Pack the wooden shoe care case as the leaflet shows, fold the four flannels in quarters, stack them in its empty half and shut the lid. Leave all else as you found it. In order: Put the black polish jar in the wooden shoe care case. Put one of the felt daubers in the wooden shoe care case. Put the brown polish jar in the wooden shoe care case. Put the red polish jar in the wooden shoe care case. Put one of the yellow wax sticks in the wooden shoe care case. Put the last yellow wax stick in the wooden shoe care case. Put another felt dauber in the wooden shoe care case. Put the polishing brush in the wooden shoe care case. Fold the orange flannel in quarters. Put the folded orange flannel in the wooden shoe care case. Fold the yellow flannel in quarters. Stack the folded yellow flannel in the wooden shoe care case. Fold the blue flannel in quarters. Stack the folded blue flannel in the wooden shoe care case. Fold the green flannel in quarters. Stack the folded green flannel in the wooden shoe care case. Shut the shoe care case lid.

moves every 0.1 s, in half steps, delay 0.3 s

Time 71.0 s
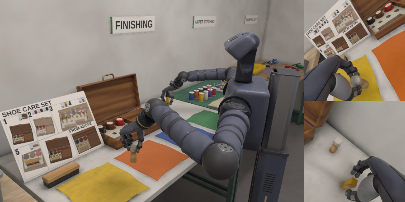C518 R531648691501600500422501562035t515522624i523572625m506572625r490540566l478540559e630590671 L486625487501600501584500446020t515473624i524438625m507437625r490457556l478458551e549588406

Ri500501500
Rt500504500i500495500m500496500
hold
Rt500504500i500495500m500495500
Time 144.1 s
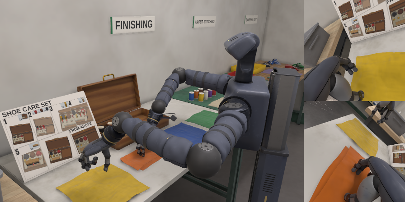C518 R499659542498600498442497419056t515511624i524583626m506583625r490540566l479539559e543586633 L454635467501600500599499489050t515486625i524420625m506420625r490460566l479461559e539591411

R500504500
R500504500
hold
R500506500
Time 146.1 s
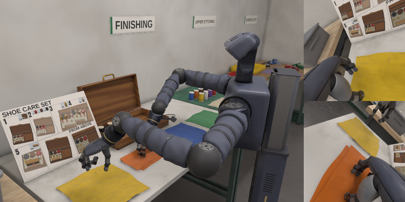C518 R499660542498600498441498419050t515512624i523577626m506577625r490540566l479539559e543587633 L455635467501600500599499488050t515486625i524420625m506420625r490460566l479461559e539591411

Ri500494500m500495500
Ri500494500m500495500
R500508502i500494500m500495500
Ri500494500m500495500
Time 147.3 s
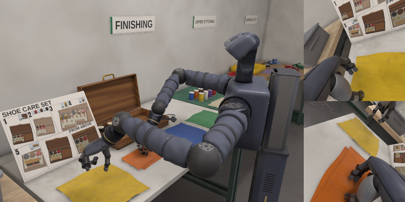C518 R499660541498600498442497419030t515512624i524556626m506558626r490540566l479539559e543587633 L454635467501600500599499488050t515486625i524420625m506420625r490460566l479461559e539591411

Rm500495500
Rm500495500
Rt500508500i499501500m500499499
Rt501523497i497494497m500494496r500500498l500501499
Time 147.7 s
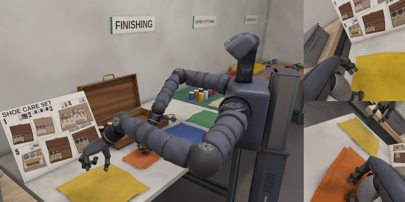C518 R499660541498600498441497419022t515512624i524547625m506552625r490540566l479539559e543587633 L454635467501600500599499488050t515486625i524420625m506420625r490460566l479461559e539591411

Rt503537491i495488494m499488492r500500497l501500498
Rt505541486i494484492m498484490r500500497l501500497
Rr500500497l501500497
R500508500t504534486i494488493m498486492r500500497
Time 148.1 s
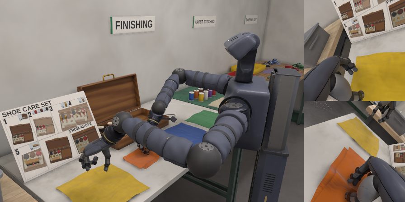C518 R499660542498600498441498419013t514518624i523546624m506548624r490540566l479539559e543587633 L455635467501600500599499488050t515486625i524420625m506420625r490460566l479461559e539591411

Rt504535486r500500497l500500498
Rr500500497l500500498
Rt505536485l500501498
R500510500r500501497l500501498
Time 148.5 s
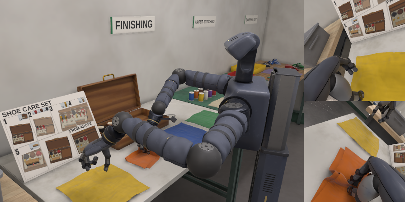C518 R499660541498600498441497419000t515528623i523542623m506544622r490540562l479539556e543588633 L455635467501600500599499488050t515486625i524420625m506420625r490460566l479461559e539591411

Rt504536485l500501498
hold
Rr499501499l500501499
hold
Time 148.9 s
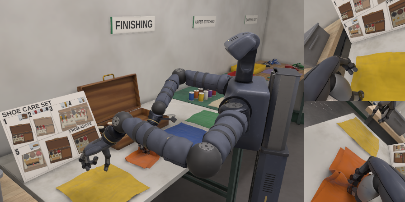C518 R499660541498600498441497419000t515528623i523543623m506544623r490540558l479540553e543588633 L455635467501600500599499488050t515486625i524420625m506420625r490460566l479461559e539591411

R500508502r500501499l500501499
Rr500501499
Rr500502499
R500510500t504536485
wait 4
R500508500
hold
hold
hold
R500496500
R500492502
R500482500t504536484
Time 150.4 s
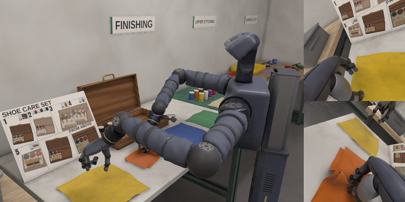C518 R499660541498600498441497419000t515529623i523544623m506544623r490543556l478542551e543588633 L455635467501600500599499488050t515486625i524420625m506420625r490460566l479461559e539591411

R500470500
R500462500
R502462502
R500462500
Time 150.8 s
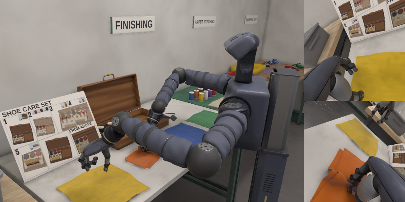C518 R499658541498600498441497419000t515529624i523544623m506544624r490543556l478542551e543586633 L454635467501600500599499488050t515486625i524420625m506420625r490460566l479461559e539591411

R500464500
R500464500
R500464500
R500464500
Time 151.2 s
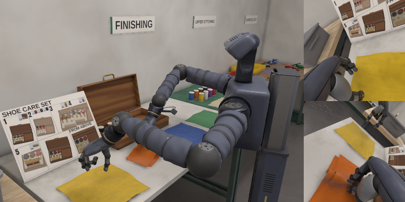C518 R499649541498600498441497419000t515529624i523544623m506544624r490543556l478542551e544582634 L454635467501600500599499488050t515486625i524420625m506420625r490460566l479461559e539591411

R500464502
R502464502500502498500
R500462500
R500464500
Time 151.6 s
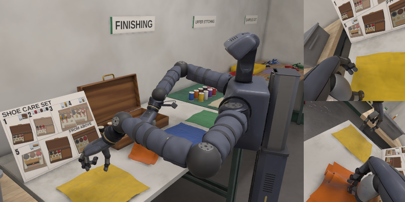C518 R499642542498600498441497419000t515529624i523544624m506544624r490543556l478542551e545577634 L454635467501600500599499488050t515486625i524420625m506420625r490460566l479461559e539591411

R500464500
R500462500
R500464500
R500468500e506478499
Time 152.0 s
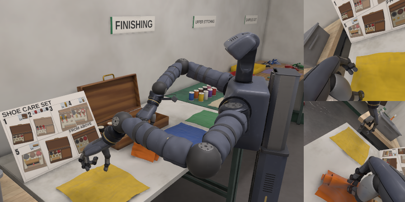C518 R499634542499600498441497420000t515529624i523544624m506544624r490543556l478542551e546574635 L454635467501600500599499488050t515486625i524420625m506420625r490460566l479461559e539591411

R500472500
R500478500
R500484500
hold
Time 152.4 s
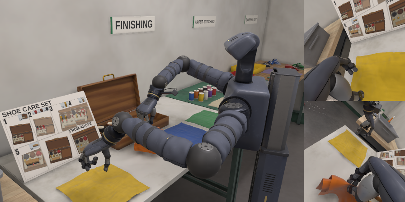C518 R499627542499600498441497420000t515529624i523544624m506544624r490543556l478542551e547570635 L454635467501600500599499488050t515486625i524420625m506420625r490460566l479461559e539591411

hold
hold
hold
hold
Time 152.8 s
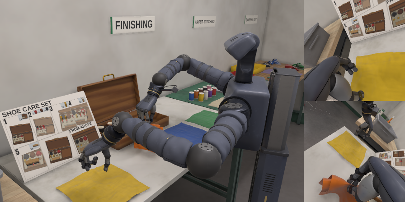C518 R499624542499600498441497420000t515529624i523544624m506544624r490543556l478542551e547568635 L454635467501600500599499488050t515486625i524420625m506420625r490460566l479461559e539591411

hold
hold
hold
hold
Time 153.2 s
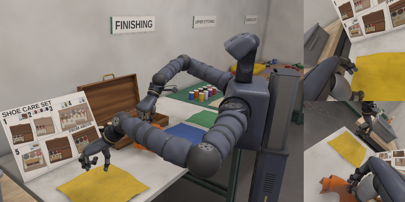C518 R499624542499600498441497420000t515529624i523544624m506544624r490543556l478542551e547568635 L454635467501600500599499488050t515486625i524420625m506420625r490460566l479461559e539591411

hold
hold
hold
hold
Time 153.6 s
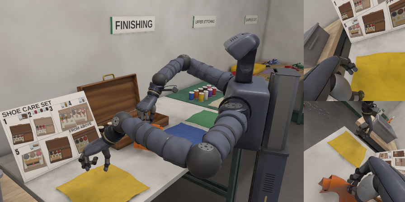C518 R499624542499600498441497420000t515529624i523544624m506544624r490543556l478542551e547568635 L454635467501600500599499488050t515486625i524420625m506420625r490460566l479461559e539591411

hold
hold
hold
hold
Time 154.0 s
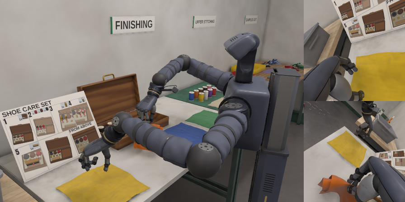C518 R499624542499600498441497420000t515529624i523544624m506544624r490543556l478542551e547568635 L454635467501600500599499488050t515486625i524420625m506420625r490460566l479461559e539591411

hold
hold
hold
R505498507502506500500
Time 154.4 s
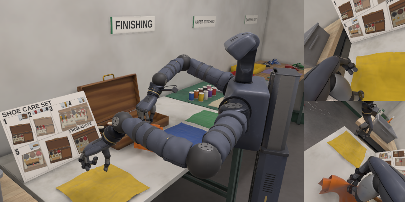C518 R499624542499600498441497420000t515529624i523544624m506544624r490543556l478542551e547568635 L454635467501600500599499488050t515486625i524420625m506420625r490460566l479461559e539591411

R511500517502514498500
R516500526501522496500
R519502534503528495500
R520502537503532495500
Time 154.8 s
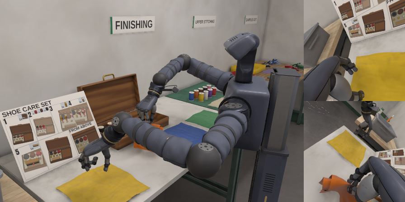C518 R500624543499600498438498421000t515529624i523544624m506544624r490543556l478542551e548567635 L454635467501600500599499488050t515486625i524420625m506420625r490460566l479461559e539591411

R520502535503532493500
R520502535503532493500
R521502535503532493500
R522502537503532495500
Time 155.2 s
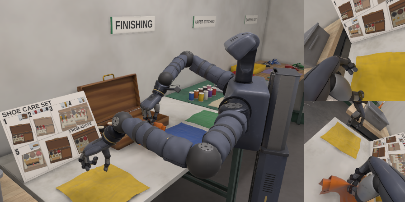C518 R504625550502600500423501436000t515529623i523544624m506544624r490543556l478542551e552563638 L454635467501600500599499488050t515486625i524420625m506420625r490460566l479461559e539591411

R520502535505532495500
R520502535505532493500e517476506
R520502535503532493500
R520502535503532493500
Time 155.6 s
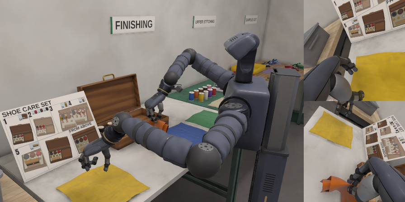C518 R508625557506600501410506456000t515529623i523544623m506544624r490543556l478542551e556560642 L454635467501600500599499488050t515486625i524420625m506420625r490460566l479461559e539591411

R520502537503532493500
R520504537503530493500
R520504537503530495500
R522502541503532495500
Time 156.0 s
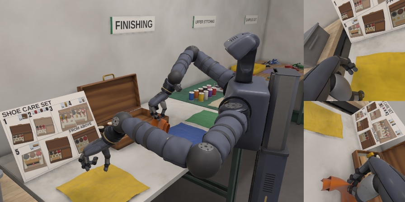C518 R512625565511599501403511478000t514529623i523544623m506544624r490543556l478542551e560556643 L454635467501600501599499488050t515486625i524420625m506420625r490460566l479461559e539591411

R525502545501532494500
R525504547499532494500
R524504549499532494500
R524504549499532494500e529498520
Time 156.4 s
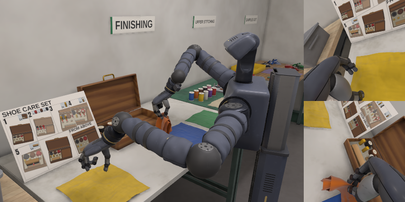C518 R517626573515599500401515502000t514529623i523544623m506544624r490543556l478542551e564555646 L454635467501600501599499488050t515486625i524420625m506420625r490460566l479461559e539591411

R525504547499532494500e532498522
R525504547499532494500e532502522
R525506547499532494500e532504524
R525506547497532494500e534504523
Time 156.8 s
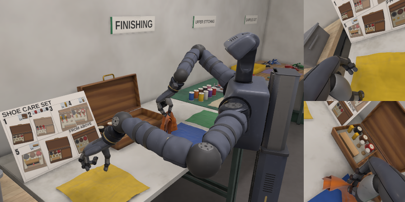C518 R522627583518598494405519525000t514529623i523544623m506544624r490543556l478542551e570555651 L454635467501600500599499488050t515486625i524420625m506420625r490460566l479461559e539591411

R523504547499532494500
R521504543499528496500
R520504537499524496500
R514502528499518496500
